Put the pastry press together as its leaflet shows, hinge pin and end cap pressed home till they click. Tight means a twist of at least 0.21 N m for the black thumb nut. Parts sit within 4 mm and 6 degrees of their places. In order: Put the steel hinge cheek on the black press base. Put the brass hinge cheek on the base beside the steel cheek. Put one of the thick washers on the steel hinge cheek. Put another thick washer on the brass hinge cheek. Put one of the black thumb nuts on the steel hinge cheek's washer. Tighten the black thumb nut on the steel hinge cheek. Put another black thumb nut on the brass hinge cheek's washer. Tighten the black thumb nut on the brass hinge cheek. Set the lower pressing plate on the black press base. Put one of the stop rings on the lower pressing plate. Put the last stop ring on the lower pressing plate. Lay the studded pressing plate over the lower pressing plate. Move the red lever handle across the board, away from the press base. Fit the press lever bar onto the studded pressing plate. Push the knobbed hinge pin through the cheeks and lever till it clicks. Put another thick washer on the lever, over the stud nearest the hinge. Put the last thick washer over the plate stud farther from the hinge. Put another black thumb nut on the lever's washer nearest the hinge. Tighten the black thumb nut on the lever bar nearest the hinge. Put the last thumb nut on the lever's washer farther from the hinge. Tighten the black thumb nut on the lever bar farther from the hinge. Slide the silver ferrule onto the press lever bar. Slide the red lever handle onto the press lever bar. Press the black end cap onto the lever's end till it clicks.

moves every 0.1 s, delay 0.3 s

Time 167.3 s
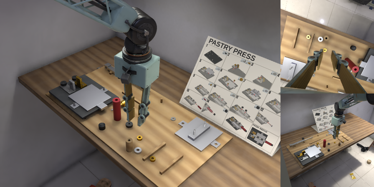C537 R496680458498600501419498558033e408533409

R499514502
R499505501
hold
hold
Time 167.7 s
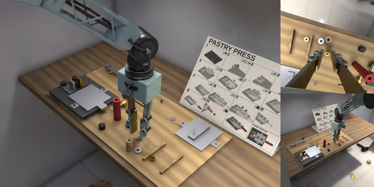C537 R498693457499600500421499561033e413541410

hold
hold
hold
R500503500
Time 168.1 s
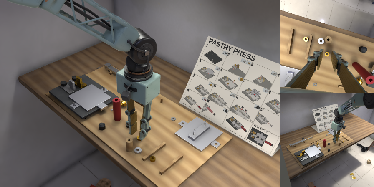C537 R497693457500600500421500561033e413541411

R500507500
R500512500
R500514500
R500512500
R499508500
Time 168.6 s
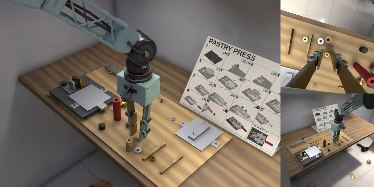C537 R497695457500600500421500561033e413542411

R499503500
hold
hold
R500500500501500500490
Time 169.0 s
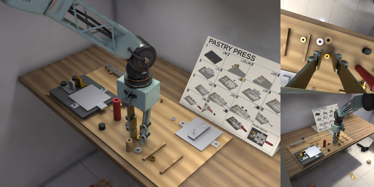C537 R497700457500600500421500561033e414545412

hold
hold
hold
R501500500500500500495
hold
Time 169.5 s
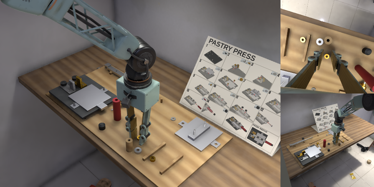C537 R497700457500600501421500561027e414544411

R500500500
hold
R500500500500500500490
R500500500500500500490
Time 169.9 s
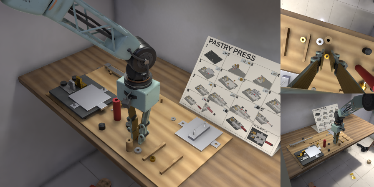C537 R497700457500600501421499561019e414544411

R500500500500500500491
hold
hold
hold
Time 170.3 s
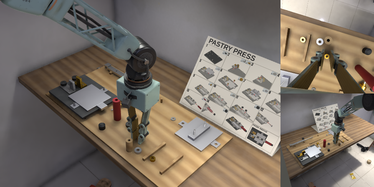C537 R497700457500600501421499561018e414544411

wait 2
R498489501
R494479503
R484472510500499500500
R473475517499498500500
R460483524499498501500
R452493530499497501500
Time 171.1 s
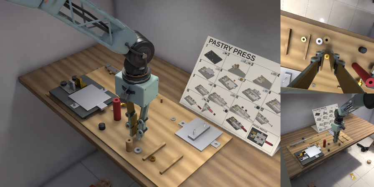C537 R495694458500600501421500561018e412541411

R449501532499497502500
R448500532500497502500
R448500532501497502500
R448500532501497502500
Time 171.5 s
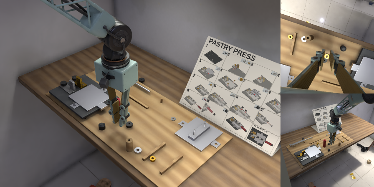C537 R480688467501600501419501558018e402529417

R448500532500498502500
R449500532500498502500
R452500530500497502500
R457500526
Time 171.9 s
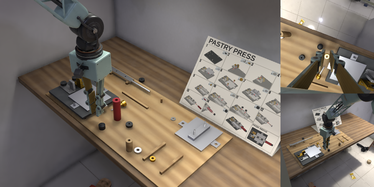C537 R457688481501600501416500555018e390523426

R469500520501498501500
R481500512
R492500505
hold
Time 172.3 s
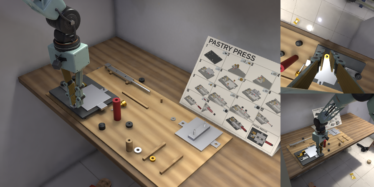C537 R435688495501600500414501552018e378519435

hold
hold
R500500500
R500501500
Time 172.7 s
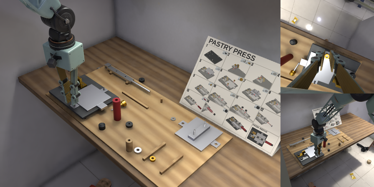C537 R431688497500600501414499551018e375518437

R500502500500500501500
R500503500
R500503500
R500503501
R500504500
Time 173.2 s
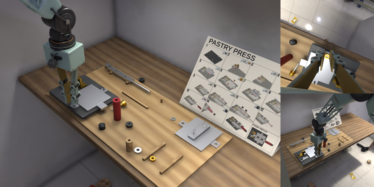C537 R431689497500600501414499551018e376519437

R499506500
R499507500
R500507500
R500506500
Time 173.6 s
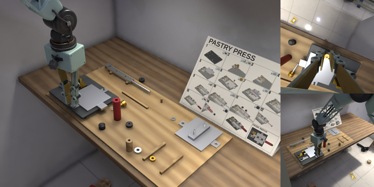C537 R431690497499600501414498551018e376520437

R500505500
R500503500
hold
hold
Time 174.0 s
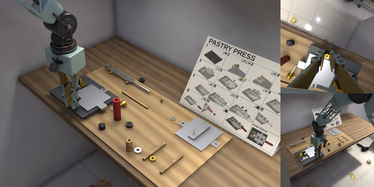C537 R431693497499600501414498551018e377521438

R500501500500500500510
hold
hold
hold
hold
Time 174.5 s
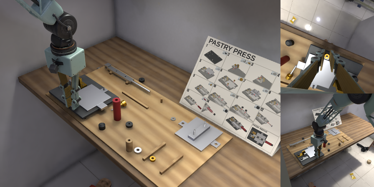C537 R431694497499600501414498551018e377522439

hold
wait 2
R501491500500500500505
R502482499500499500500
R508478493500496500500
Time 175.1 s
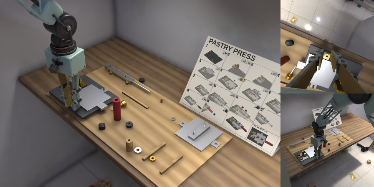C537 R431694497499600501414498551028e377522439

R516483487500493500500
R528491477500487500500
R538496469500482500500
R544501464500479500500
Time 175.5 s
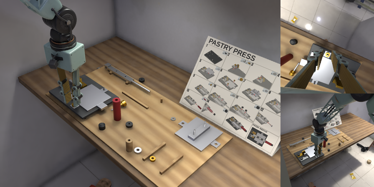C537 R433688496499600502413499548033e376518436

R545501463499479500500
R546500463499479499500
R546500462500478499500
R546500462500478498500
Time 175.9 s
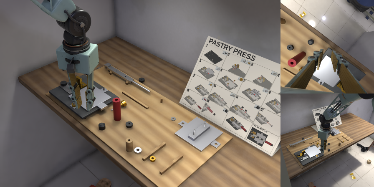C537 R448685484499600502403498525033e385518427

R547500462500478498500
R546501463499478498500
R546500462499478498500
R546501462499479498500
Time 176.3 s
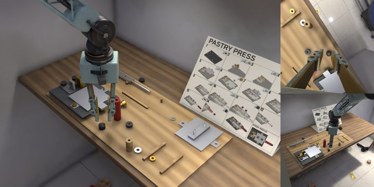C537 R468685467498600502400499492033e396522417

R546501462500479498500
R546501463500478498500
R544502464499479498500
R537508470499483498500
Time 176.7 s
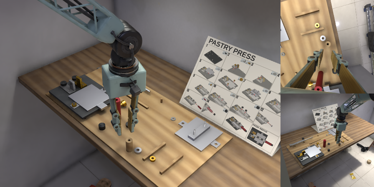C537 R488685451499600501409499459033e407528406

R528516477499487498500
R517519487499492498500
R507518494
R502511499500499498500
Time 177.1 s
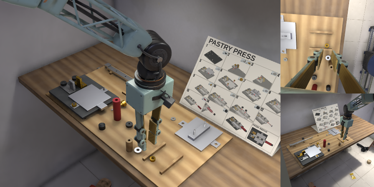C537 R505686437498600501424500435033e417537397

hold
hold
hold
R499503500
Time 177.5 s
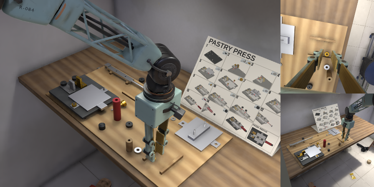C537 R511693432499600501431500428033e421543395

R499506500
R500511500499500500500
R500515500
R500513500
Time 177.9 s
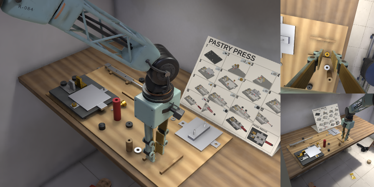C537 R512693432500600501431501428033e421543395

R500508500
hold
hold
hold
